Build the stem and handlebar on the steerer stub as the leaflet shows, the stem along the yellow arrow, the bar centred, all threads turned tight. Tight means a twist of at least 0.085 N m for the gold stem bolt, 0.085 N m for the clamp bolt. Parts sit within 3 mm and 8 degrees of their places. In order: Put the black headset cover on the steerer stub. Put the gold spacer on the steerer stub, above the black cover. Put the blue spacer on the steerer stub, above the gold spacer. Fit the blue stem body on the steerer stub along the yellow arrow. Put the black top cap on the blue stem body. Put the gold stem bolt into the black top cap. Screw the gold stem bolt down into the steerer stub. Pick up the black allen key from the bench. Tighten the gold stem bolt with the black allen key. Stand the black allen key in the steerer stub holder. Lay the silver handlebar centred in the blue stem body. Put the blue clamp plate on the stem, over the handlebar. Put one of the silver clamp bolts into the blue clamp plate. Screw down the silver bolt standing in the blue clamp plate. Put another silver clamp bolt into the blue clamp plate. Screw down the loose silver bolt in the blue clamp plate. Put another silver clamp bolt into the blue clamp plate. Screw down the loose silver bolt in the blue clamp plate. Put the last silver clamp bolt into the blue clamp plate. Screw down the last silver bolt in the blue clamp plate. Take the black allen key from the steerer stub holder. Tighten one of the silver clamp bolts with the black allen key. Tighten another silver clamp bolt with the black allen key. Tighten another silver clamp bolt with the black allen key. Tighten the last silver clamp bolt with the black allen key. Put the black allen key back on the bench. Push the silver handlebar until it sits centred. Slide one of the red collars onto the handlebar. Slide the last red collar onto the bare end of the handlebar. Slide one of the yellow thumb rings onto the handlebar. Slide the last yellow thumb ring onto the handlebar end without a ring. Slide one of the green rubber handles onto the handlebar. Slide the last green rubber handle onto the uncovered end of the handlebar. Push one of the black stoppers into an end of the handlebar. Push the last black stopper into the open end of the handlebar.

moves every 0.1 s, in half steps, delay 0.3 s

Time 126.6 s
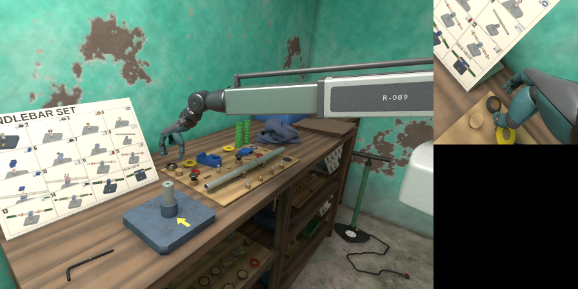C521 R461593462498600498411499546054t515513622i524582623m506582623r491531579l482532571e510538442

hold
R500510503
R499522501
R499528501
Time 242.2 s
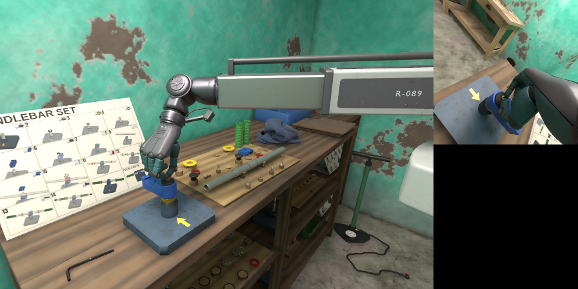C521 R470577389501600499457500410000t517536604i519555603m506536587r492532578l482532570e502524411

R504500502501600501500i501495498m500498496r500499496l502500496
R504500502501600501500m500498496r500499496l501499496
R503500500500600503500i500495497m500499496r500499496l501499496
R504500499501600501500m500499496r500499496l500499496
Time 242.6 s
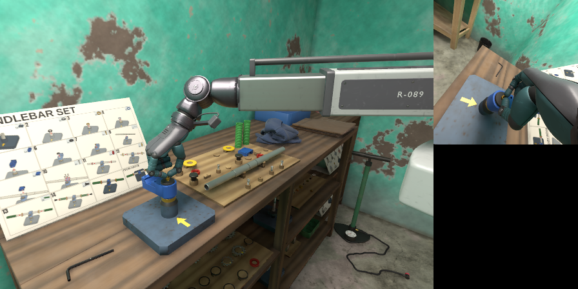C521 R470577390502600499409501458000t517538604i520554603m507533581r492530574l484531565e518524401

R503502497501600501500m500499496r500499496
R501502499501602501500m500499496r500499496l500500498
R500502497503602500500m500500496r500499496
R499500499501602499500
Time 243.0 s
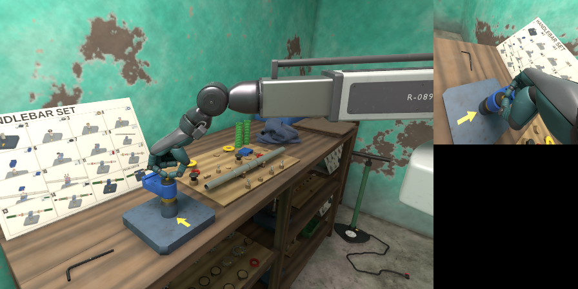C521 R471577390501600498405502532000t517538604i519554603m507532576r492529569l484530560e523524384

R499500499501600499500m500500497r500500497l500501499
R499502499503600500500
R499502499501602499500m500501498r500500497
R497500500500602497500
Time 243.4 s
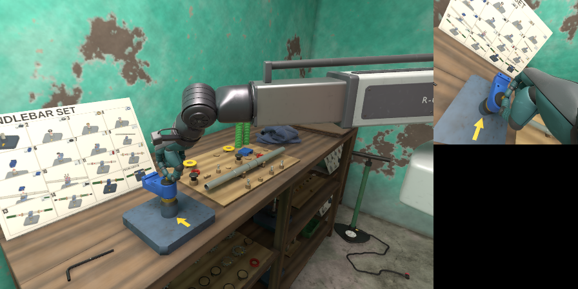C521 R472577390501600498446502584000t516538604i519554603m507532573r492528567l483530558e517524372

R496500498500594497500t501503498i501496497r500500498
R496500501501558499500t500501499i500499499m500499500r500501500
R497500503t500499500i500500499m500499501r500500501
R500500503500504497500i500501500
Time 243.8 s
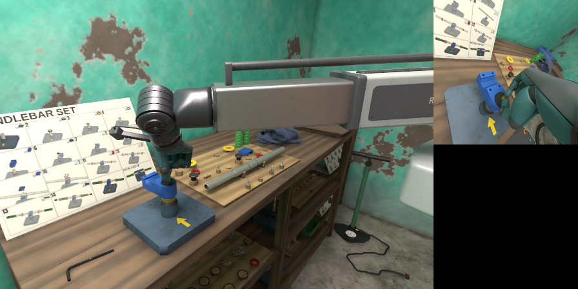C521 R472577389500600499526501596000t517538604i519555603m507533570r492528564l483531557e493524364

Rt500498500
Rt500498500i500501501
Rt500496501i499505501m500502505r500500503l500499504
Ri499506501m500501506r499501506l500499506
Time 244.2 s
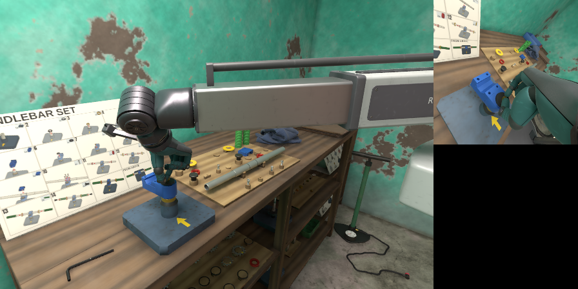C521 R472577389501600500535500594000t516537604i519556603m507532571r493528566l483531557e490524364

Rt501498500m500500508l499501507
Rm500502509l500501505
R500500503500492500500r500501503
R500500503499458501500t500501500m499503505r500501503l500501502
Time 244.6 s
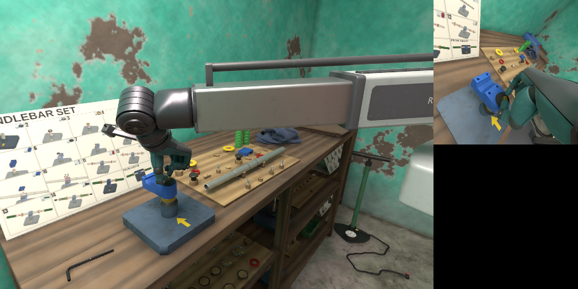C521 R472577389501600500535500594000t517533604i519561604m507533577r492529571l483530562e490524364

R501500504499420501500r500501503l500501502
R503498506500402500500m500501503r500501503l500501502
R500498506499400501500m500501502r500501503l500501505
R500498506500400503500
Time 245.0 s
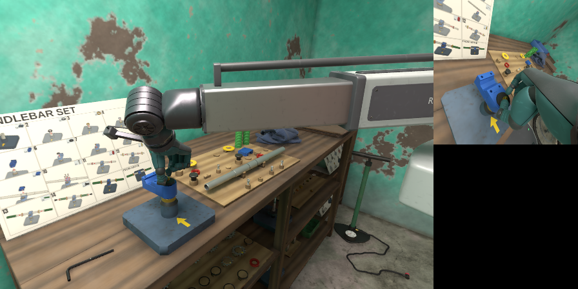C521 R471577389501600499504501600000t517534604i518562604m506535584r492530575l482531566e499524364

R501500504500398503500
R500500506499398501500
R498498504497400503500
R498498504498400504500
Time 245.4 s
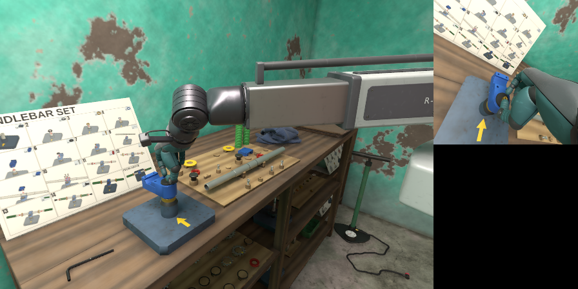C521 R471577389502600499434502575000t517534604i518562604m506536586r492531578l482532570e517524372

R498498504498400504500
R498498504497400503500
R497498503497400500500
R497498503497398500500
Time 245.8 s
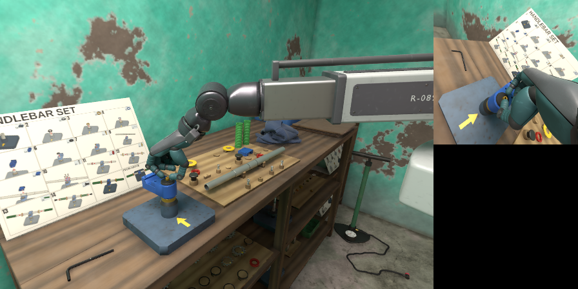C521 R471577389502600500400502509000t517534604i518562604m506536586r492531578l482532570e523524389

R497498503496398501500
R497498503496398501500
R499498501497406500500
R499498501497442500500
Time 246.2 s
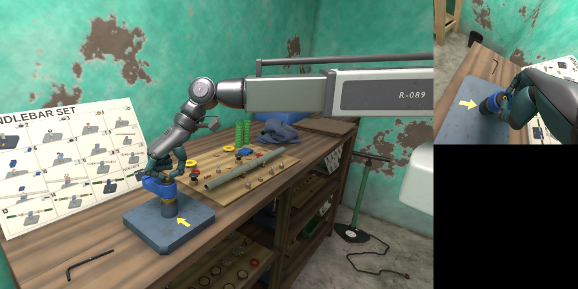C521 R470577389501600500422501437000t517534604i518562604m506536586r492531578l482532570e514524405

hold
R501498504499496499500
hold
R500500503
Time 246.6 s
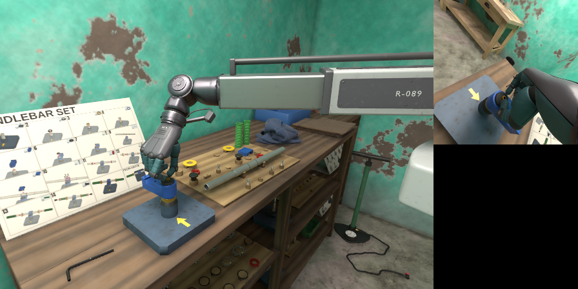C521 R470577389500600499457499410000t517534604i518562604m506536586r492531578l482532570e503524411

Rt500501500i500498500
Rt500505500i500495499
hold
Ri501495499
Rt501500500i501496499
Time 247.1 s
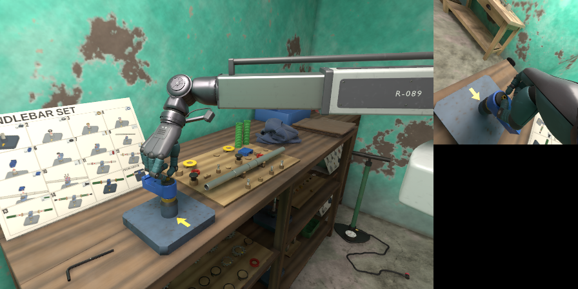C521 R470577389501600499458500409000t517535604i518561604m506536586r492531578l482532570e502524411

Rt501497500i501496499
Rt500499498i500499499
Rt500502497i500498498m500499497r500499496l501500498
R501500501500508500500t500504498i500497498m500498496l501499496
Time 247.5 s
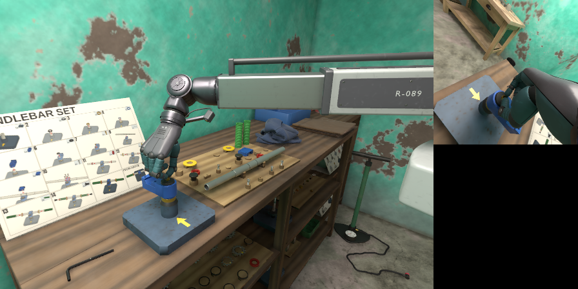C521 R470577389501600499458499409000t517538604i520555603m506536586r492531578l482532570e502524411

R503500503500542500500t501505499i501496498m500498496r500499496l502499496
R503500503500580500500m500498496r500499496l501499496
R503500503500598500500t500505498m500498496r500499496l501499496
R503500503500600500500m500499496r500499496l501499496
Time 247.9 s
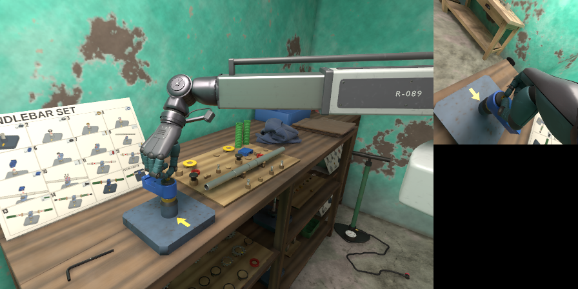C521 R470577389501600499452500412000t518538603i519555603m506535584r492530575l483532567e506524410

R504500502501600501500m500499496r500499496l501500496
R503500500501602501500t501505497m501499496r500499496l501500496
R503500500500602503500m501499496r500499496
R501500499501600501500m500499496r500499496l500500498
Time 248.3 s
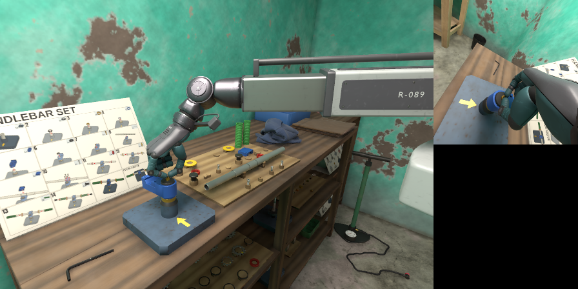C521 R470577390502600499406502466000t517538604i520555603m506533579r492529571l484530562e520524397

R501500499501600501500
R500500497501602501500m500500497r500500497l500501499
R499500499503602500500
R499500499501602499500
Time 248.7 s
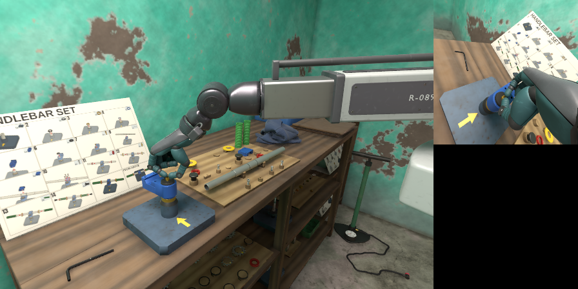C521 R471577390502600498409502541000t517538604i520555603m507532574r492528567l484530558e522524380

R499500499501600499500m500501498r500500497
R497500500501600499500
R497500500501602499500
R497500500500594497500t501504498i500497498
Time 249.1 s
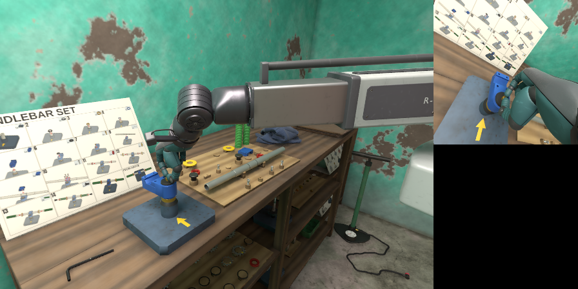C521 R472577389500600498463502593000t517538604i520555603m507532572r492528565l483531557e509524367

R499500501500558497500t500501499i500499499r499500500
Rt500499500i501500500m500500501r500500501
R500500503500504497500i500501500
Rt500498500
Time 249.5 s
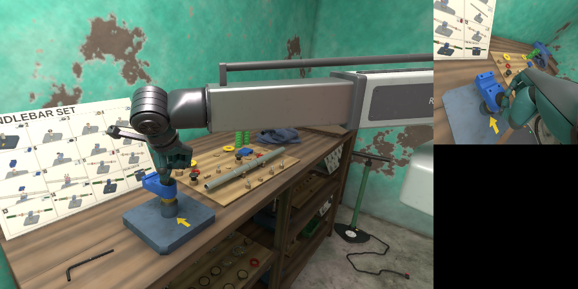C521 R472577389500600499531501595000t517538604i519555603m507533570r492528564l483531557e491524364

Rt500498500i499502500
R500498503500500500500t500496501i499505501m500500504r500500503l500500502
Ri499505501m500499507r500500505l499500508
Rm500501506r499502508l499500506
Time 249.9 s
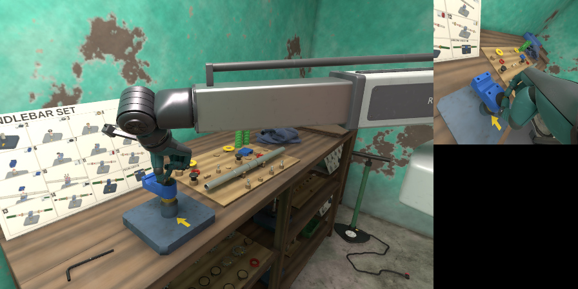C521 R472577389501600499535500594000t517537604i520556603m507533571r493528565l483531557e490524364

Rt501500500m500500507r499501506l499501508
R501500501500494500500m499503509
R501500504500458500500r499502505l500501506
R503500506499420501500m499503505r500501502l500501502
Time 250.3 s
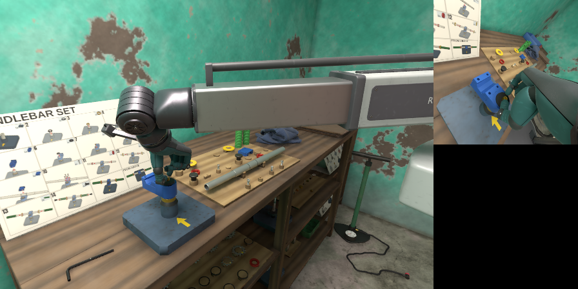C521 R471577389501600500535500594000t517533605i519561604m507533577r492529572l482531563e490524364

R503498506499402501500r500501502l500501502
R503498506499400501500r500501501l500500502
R500500506500400503500m500501501l500500501
R500500506500398503500l500500501
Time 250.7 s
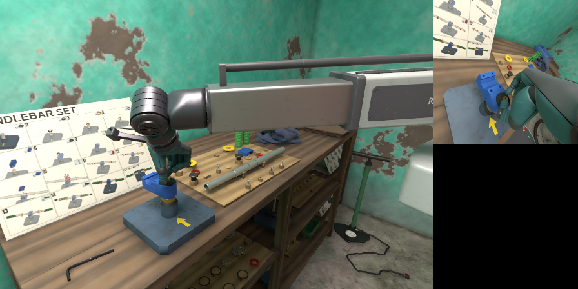C521 R472577389501600499495501600000t518534604i519561604m506535586r491531577l482532568e504524365

R500498506500398503500l500500501
R498498507499400501500
R498498507497400503500
R497498506497400503500
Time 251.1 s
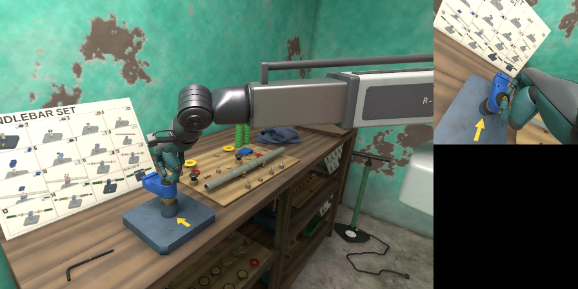C521 R471577390502600499427502568000t518534604i519561604m506536587r491531578l482532570e520524376

R496498504497400503500
R494498505497398503500
R494498505497398503500
R494498503497400500500
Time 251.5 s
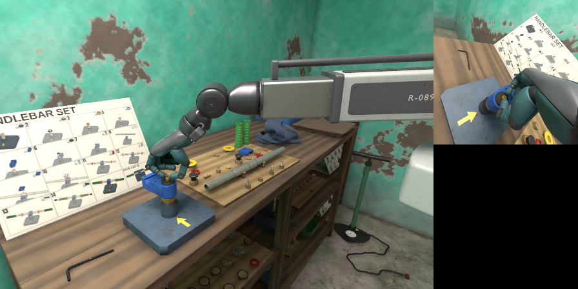C521 R471577390502600500400502499000t518534604i519561604m506536587r491532578l481532570e522524393

R494498500497400500500
R496498498497406500500
R497498500497440500500
hold
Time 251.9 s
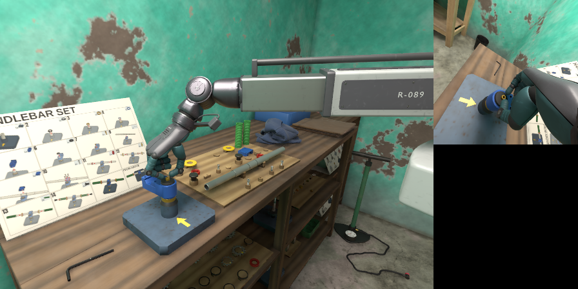C521 R470577390501600500428501430000t518534604i519561604m506536587r491532578l481532570e509524408

hold
R501500504499500499500
hold
hold
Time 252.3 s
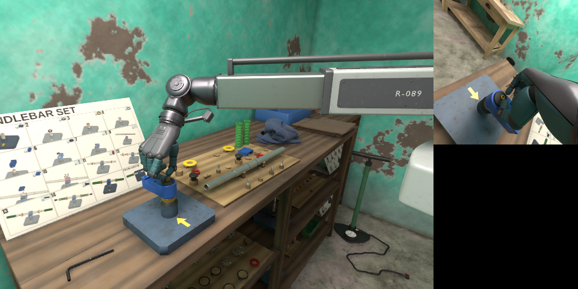C521 R469577389500600499457500410000t518534604i519561604m506536587r491532578l481532570e502524411

R503498500
R507500499t500502500i500498500
Rt500505499i501495499
Rt500505500
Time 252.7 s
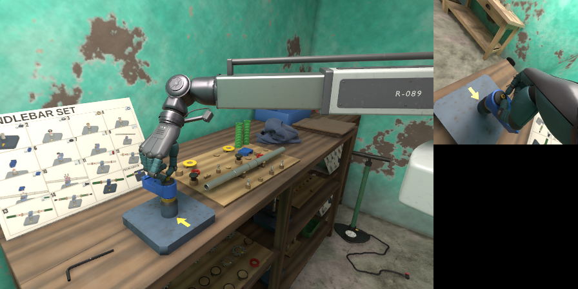C521 R469577390501600499457499409000t518534604i519561604m506536587r491532578l481532570e502524411

Ri501495499
Rt500499500i500496499
Rt500498499i500499500l501500500
Rt500501498i500498499m500499498r500499498l501500499
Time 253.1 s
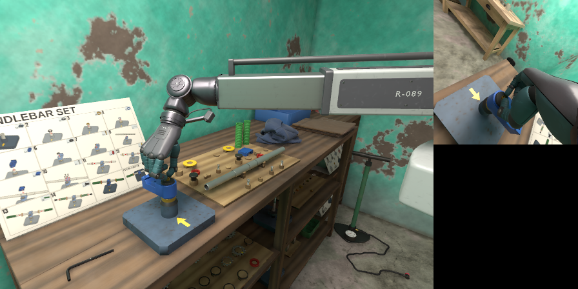C521 R470577389501600499457500409000t518538604i519557604m506536587r491532578l481532570e502524411

Rt501505497i501496497m500498496r500499496l502499496
R503498503500506500500m500498496
R503500503500542500500i501496498m500498496r500499496l502499496
R503500503500580500500t500504498m500498496r500499496l501499496
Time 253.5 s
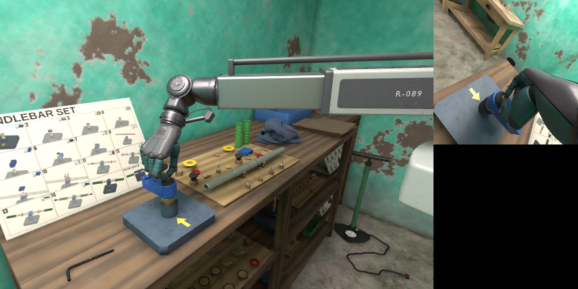C521 R470577389501600499457500409000t518538603i519555603m506536585r491531577l482532569e502524411

R503500503500598500500m500499496r500499496l501499496
R504500502500602500500i501495497m501499496r500499496l501499496
R504500502501600501500m501499496r500499496l501500496
R503500500501600501500m500499496r500499496
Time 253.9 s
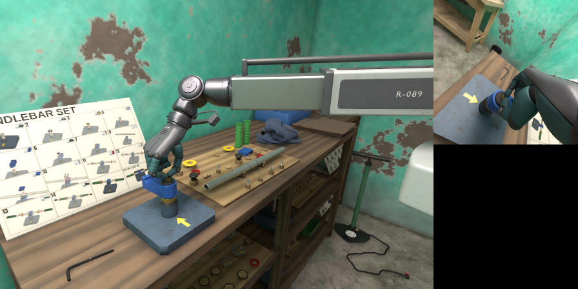C521 R470577390502600499419501441000t518538604i520555603m506533580r492530573l483530563e514524405

R503500500501600501500m500499496r500499496
R501500499501600501500m500499496r500499496l500500498
R501500499501602501500
R501500499503602500500m500500497r500500496l500501499
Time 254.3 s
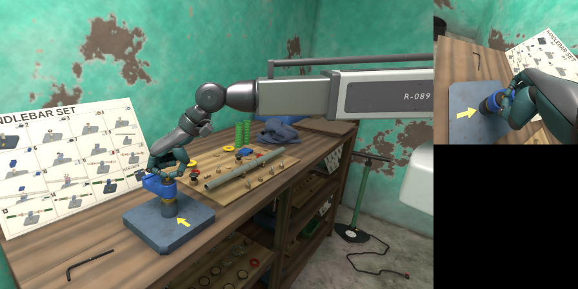C521 R471577390502600498401502513000t517538604i520555603m507532575r492529569l484530559e523524389

R499500499503600500500
R499500499503600500500
R499500499501602499500m500501498r500501498
R497500500501602499500
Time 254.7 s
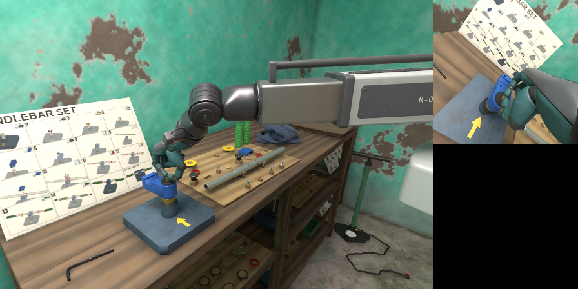C521 R472577390501600498438502578000t517538604i520555603m507532571r492528565l483531557e517524372

R497500500501600499500
R497500500500594497500i500497498
R499500501500558497500t501501499i500499499r500500499
R497500503500520497500t500499500i500501500r500499500l500499500
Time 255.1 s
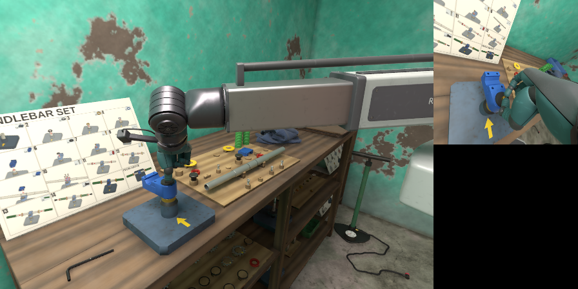C521 R472577389500600499509501600000t516538604i520555603m507533570r492529565l483531557e498524364

Rl500499500
Rt500498500l501500500
R501500501500500500500t500497500i500503501m500500504r500501502l500500502
Rt501495500i499506501m500502509r499501505l500500505
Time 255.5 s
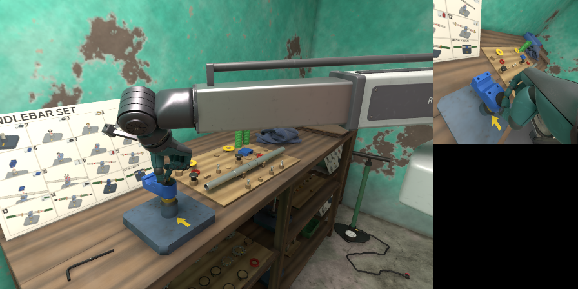C521 R471577389501600499534500594000t517538604i520556603m507533570r492528565l483530557e490524364

Rt501497500r499500506l499501510
Rt501499500m499503509r499502509l500501507
Ri499501500m499502507
R501498504500494500500m500502507r500502505l500501502
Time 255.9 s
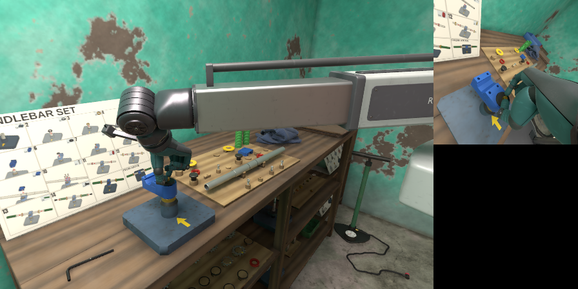C521 R472577389501600499534500594000t517533604i519561604m507534577r492529570l483530561e490524364

R501498504500458500500m500501503l500501505
R500500506499420501500m500501502l500501505
R501500504499404501500m500500502
R501498504499400501500
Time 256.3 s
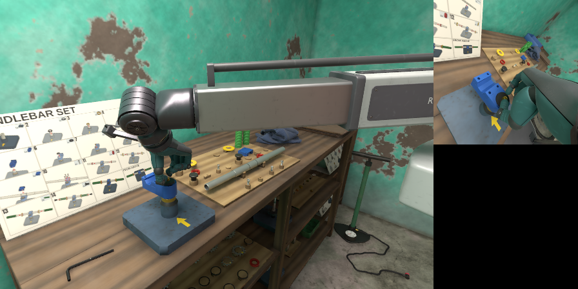C521 R471577389501600499521500598000t518534604i519562604m507536585r491531577l482532567e494524364

R500498506500398503500
R500500506500398503500
R500500506500400503500
R500498503499400501500
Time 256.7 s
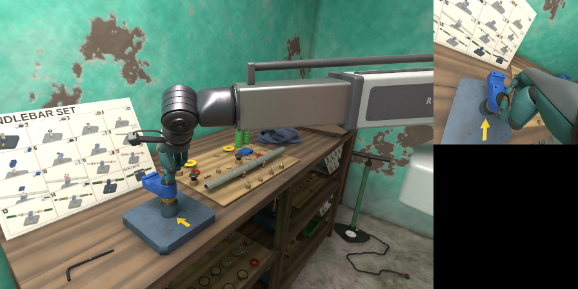C521 R471577389502600499458502591000t518534604i518562604m507536587r492531578l482532570e508524367

R498498504497400503500
R497498506497400503500
R498498504497398503500
R497498503497398503500
